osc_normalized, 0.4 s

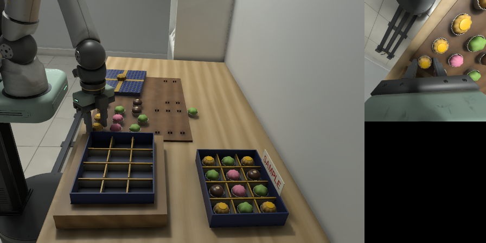R 334 -263 33, 0 0 -100, 70 71 0, 41. Base. Camera 489 -1022 528, 12 84 -52, 99 -9 8

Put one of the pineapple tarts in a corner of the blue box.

[0.000, 0.000, 0.000, 0.000, 0.000, 0.000, 0.33, 0.000, 0.000, 0.000]
